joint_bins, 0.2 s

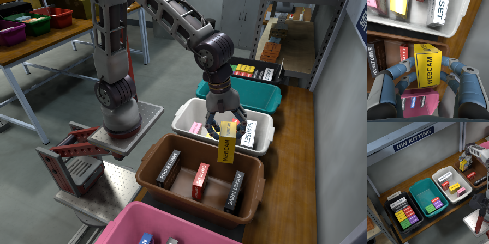R joints 12 7 114 5 46 -28, 752 -84 265, 25 2 -97, 94 21 25, 46, tips 18 -31 146, 18 31 146, -18 31 146, -18 -31 146. Torso joints 448. Base. Camera 836 -613 731, -31 70 -64, 92 40 0

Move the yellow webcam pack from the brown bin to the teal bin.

108 117 138 129 120 89 63 128 128 128 128 128 128 128 128 128 128 128 128 128 128 128 128
